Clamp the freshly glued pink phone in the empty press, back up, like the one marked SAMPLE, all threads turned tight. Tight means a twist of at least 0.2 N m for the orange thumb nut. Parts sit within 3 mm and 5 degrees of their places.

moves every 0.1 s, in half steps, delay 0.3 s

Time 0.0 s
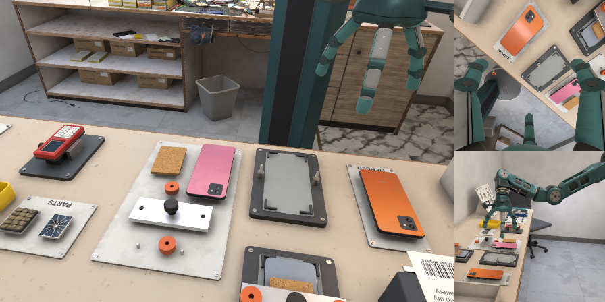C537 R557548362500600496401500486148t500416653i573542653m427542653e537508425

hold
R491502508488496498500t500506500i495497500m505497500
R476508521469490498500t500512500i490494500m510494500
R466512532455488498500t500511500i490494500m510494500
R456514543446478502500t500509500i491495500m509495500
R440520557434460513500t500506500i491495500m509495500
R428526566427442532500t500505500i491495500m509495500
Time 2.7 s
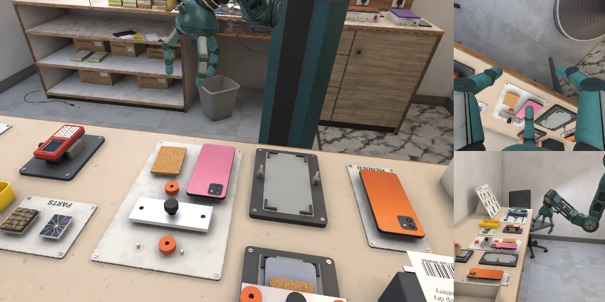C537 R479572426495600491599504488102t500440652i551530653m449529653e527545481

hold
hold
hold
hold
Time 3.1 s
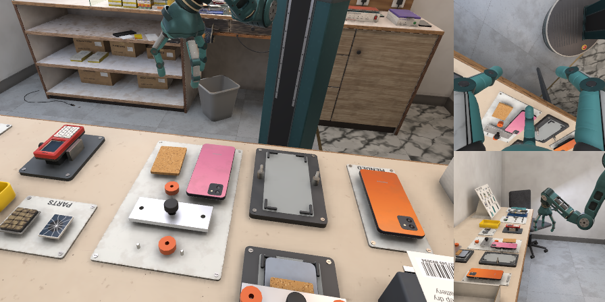C537 R477573428500600500600500494102t500440652i551530653m449529653e524544478

B504500507
B512500521
R499500498 B521501539
R498502494 B530501554
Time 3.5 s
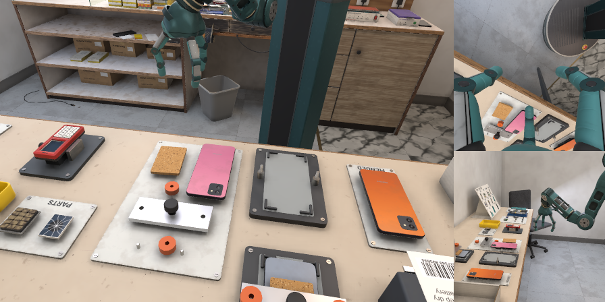C537 R477573427500600500600500494102t500440652i551530653m449529653e524544478

B536502564
B541503571
R501500498 B542503576
B541503573
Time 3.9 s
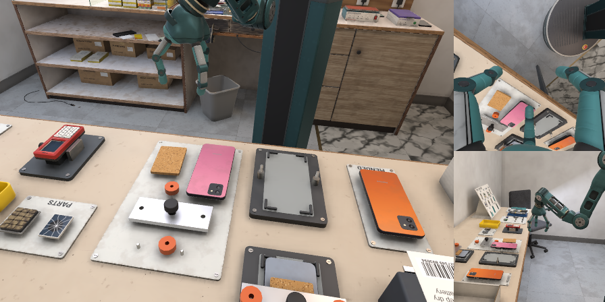C537 R481572410500600500600500507102t500440652i551530653m449529653e521544467

B538502567
B533502559
B526501545
R500500502 B517501531
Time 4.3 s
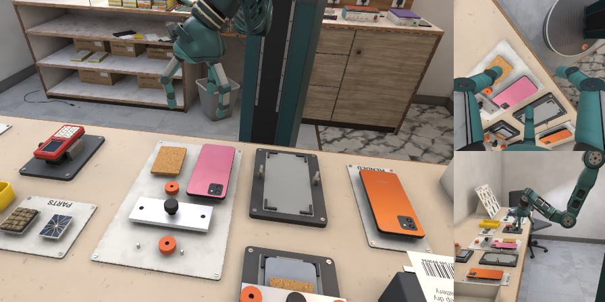C537 R493573383500600500595500530102t500440652i551530653m449529653e519544449

R500498504 B508500514
R498498506
hold
hold
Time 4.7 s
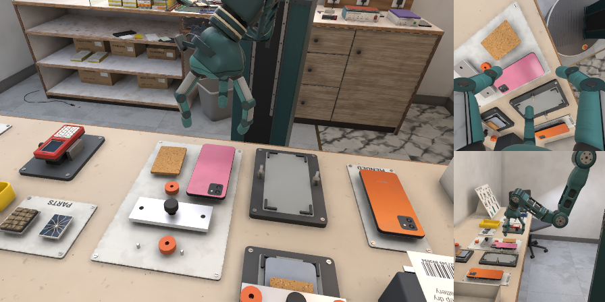C537 R498573375500600500593500537102t500440652i551530653m449529653e519544441

R500500498
hold
hold
hold
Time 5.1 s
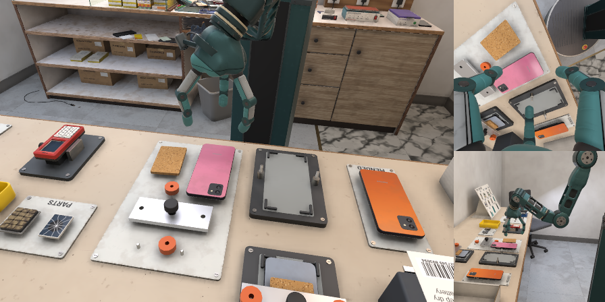C537 R498573376500600500593500537102t500440652i551530653m449529653e519544442

hold
R500526502
R498556502
R498578504
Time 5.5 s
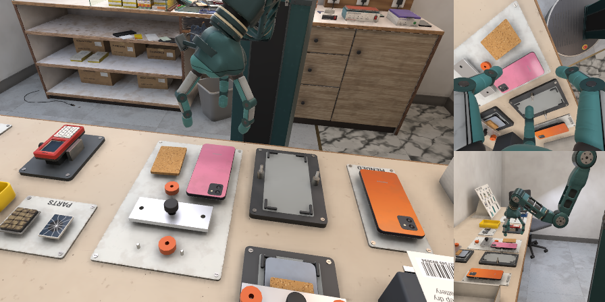C537 R498573376500600500593500537102t500440652i551530653m449529653e519544441

R498580502
R498570504
R498554502
R500536500
